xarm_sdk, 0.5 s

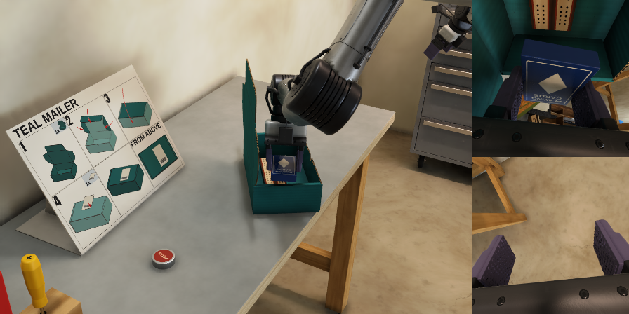R 102 -584 151, 46 -14 -87, -27 -96 1, 94. L 244 320 117, -15 31 -94, -90 -43 0, 57. Base. Camera -205 1327 778, 43 -75 -50, -86 -50 1
right.set_servo_cartesian([101.8, -584.5, 151.3, 179.0, -29.1, -15.2])
right.set_gripper_position(850)
left.set_servo_cartesian([243.7, 320.2, 116.8, -180.0, 20.2, -64.3])
left.set_gripper_position(517)
base.move(0.0, 0.0, 0.0)

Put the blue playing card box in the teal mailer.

right.set_servo_cartesian([101.8, -584.6, 151.4, 179.1, -29.1, -15.2])
left.set_servo_cartesian([311.8, 227.5, 119.9, -180.1, 19.8, -57.3])
left.set_gripper_position(427)
base.move(-0.1, -0.1, 0.0)
